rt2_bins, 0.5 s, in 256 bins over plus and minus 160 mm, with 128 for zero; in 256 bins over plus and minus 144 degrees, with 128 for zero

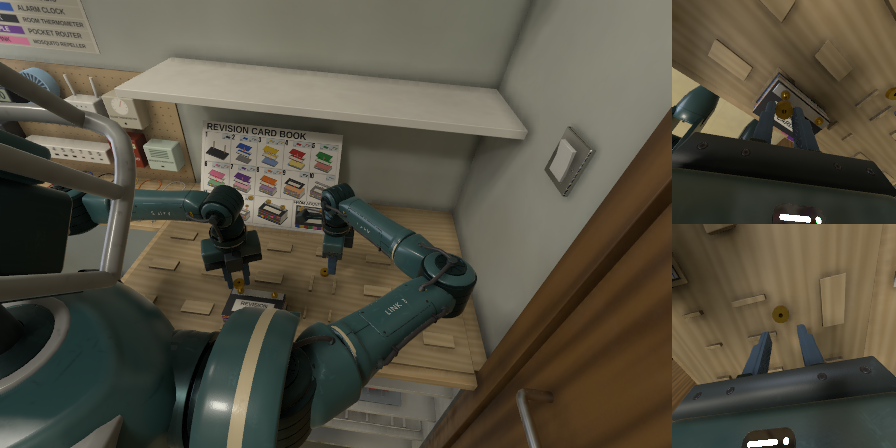R 494 -265 55, -1 0 -100, 100 -3 -1, 36. L 362 -64 111, 0 0 -100, 42 -91 0, 24. Base. Camera -96 -286 700, 76 3 -65, 9 -99 6

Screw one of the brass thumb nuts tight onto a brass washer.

0 128 128 128 128 128 128 171 131 130 122 128 128 128 217 128 128 128
